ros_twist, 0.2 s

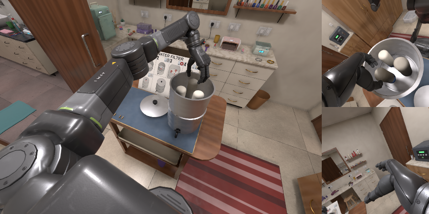R 283 -369 1372, 75 60 -30, 67 -67 32, 96, tips 15 -12 123, 21 106 124, 4 106 125, -13 107 122, -28 104 102. L 572 171 1125, 0 0 -100, 34 94 0, 52, tips 15 -13 124, 23 -79 125, 6 -80 125, -10 -41 61, -22 -40 56. Base. Head 30 48. Camera 61 71 1471, 58 32 -75, 50 -87 2

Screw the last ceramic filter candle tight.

right_twist: {linear: {x: 0.000, y: 0.000, z: 0.000}, angular: {x: 0.00, y: 0.00, z: 0.00}}
right_gripper: {position: 0.096}
right_thumb: {thumb_x: 0.000, thumb_y: 0.000, thumb_z: 0.000}
right_index: {index_x: 0.000, index_y: 0.000, index_z: 0.000}
right_middle: {middle_x: 0.000, middle_y: 0.000, middle_z: 0.000}
right_ring: {ring_x: 0.000, ring_y: 0.000, ring_z: 0.000}
right_little: {little_x: 0.000, little_y: 0.000, little_z: 0.000}
left_twist: {linear: {x: 0.000, y: -0.002, z: 0.002}, angular: {x: -0.01, y: 0.00, z: 0.39}}
left_gripper: {position: 0.045}
left_thumb: {thumb_x: -0.001, thumb_y: -0.029, thumb_z: 0.000}
left_index: {index_x: 0.000, index_y: 0.023, index_z: 0.000}
left_middle: {middle_x: 0.000, middle_y: 0.029, middle_z: 0.000}
left_ring: {ring_x: 0.000, ring_y: -0.001, ring_z: 0.010}
left_little: {little_x: 0.001, little_y: -0.001, little_z: 0.006}
cmd_vel: {linear: {x: 0.000, y: 0.000}, angular: {z: 0.00}}
head: {pan: 0.00, tilt: 0.00}
